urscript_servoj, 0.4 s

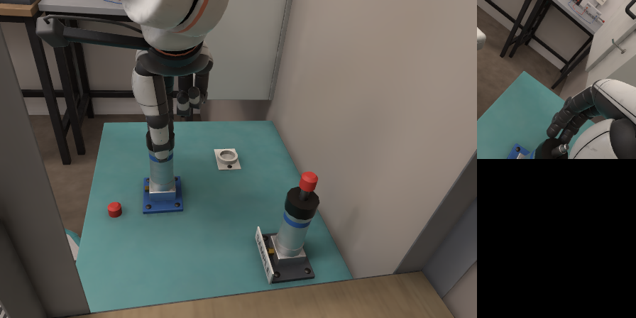R joints 24 28 69 -15 129 -169, 581 -123 134, 2 0 -100, -17 98 0, 52, tips 21 30 177, 34 103 178, 9 103 178, -14 57 94, -30 55 84. Torso joints 385. Camera 663 -579 450, 8 79 -61, 99 -2 11
servoj([0.4232, 0.4916, 1.2056, -0.2656, 2.2561, -2.9573])
rq_move(158)
set_thumb([0.021, 0.030, 0.177])
set_index([0.034, 0.103, 0.178])
set_middle([0.009, 0.103, 0.178])
set_ring([-0.014, 0.057, 0.094])
set_little([-0.030, 0.055, 0.084])
set_torso([0.385])

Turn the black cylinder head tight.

servoj([0.4228, 0.4905, 1.2091, -0.2672, 2.2555, -2.9562])
rq_move(183)
set_thumb([0.021, 0.038, 0.177])
set_index([0.034, 0.096, 0.178])
set_middle([0.009, 0.095, 0.178])
